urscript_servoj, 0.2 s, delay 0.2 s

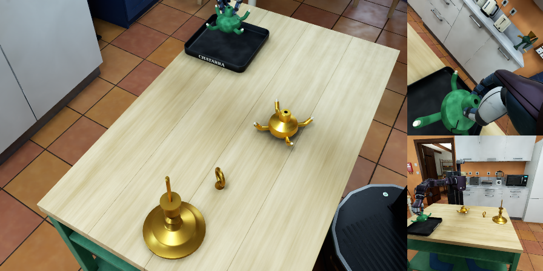R joints 110 80 -116 55 84 -52 21, 456 -658 132, 0 0 -100, 74 -67 0, 20, tips 14 23 104, 16 56 105, 3 55 106, -11 49 102, -24 51 92. Torso joints 635. Base. Camera 938 316 836, -24 -59 -77, -92 38 -1
servoj([1.9245, 1.3892, -2.0259, 0.9637, 1.4596, -0.9004, 0.3703])
rq_move(192)
set_thumb([0.014, 0.023, 0.104])
set_index([0.016, 0.056, 0.105])
set_middle([0.003, 0.055, 0.106])
set_ring([-0.011, 0.049, 0.102])
set_little([-0.024, 0.051, 0.092])
set_torso([0.635])
set_base([0.000, 0.000, 0.0000])

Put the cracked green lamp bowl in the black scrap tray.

servoj([1.8255, 1.3901, -2.0496, 1.0087, 1.4350, -0.7901, 0.4627])
rq_move(239)
set_thumb([0.015, 0.051, 0.093])
set_index([0.017, 0.037, 0.098])
set_middle([0.004, 0.044, 0.102])
set_base([0.000, 0.000, 0.0001])
